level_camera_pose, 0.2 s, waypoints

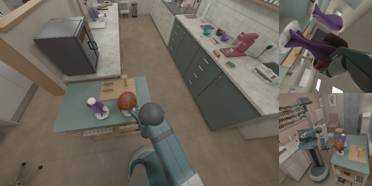R -31 717 341, 16 16 97, -93 -32 20, 1, tips 16 38 124, 21 52 125, 5 54 125. Base. Head 63 57. Camera 891, 0 84 54, 100 0 0
R492679335516516597407468520001t500500500i500500500m500500500 B500500500 E500500

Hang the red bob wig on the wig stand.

R492679335516516597407468520000t505515494i499492496m500492496
